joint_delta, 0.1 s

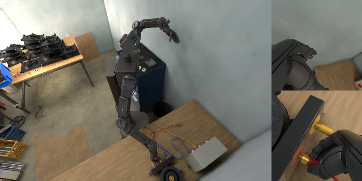R joints -18 35 24 78 26 -61 134, 324 -604 56, 68 -1 -73, -63 -51 -58, 10, tips 11 26 105, 20 49 105, 5 49 105, -9 36 47, -18 35 43. L joints -1 111 35 117 118 -58 97, 443 227 671, 20 -82 -54, -83 -43 35, 81, tips 13 10 103, 18 -89 104, 3 -89 105, -11 -90 102, -24 -88 86. Torso joints 921. Base. Camera 250 -856 1296, -12 63 -77, 99 9 -8

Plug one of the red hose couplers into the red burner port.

R520509496477504505491490t507539478i497481491m499481489r500500500l500500500 L499501500500500501500500 B500500500
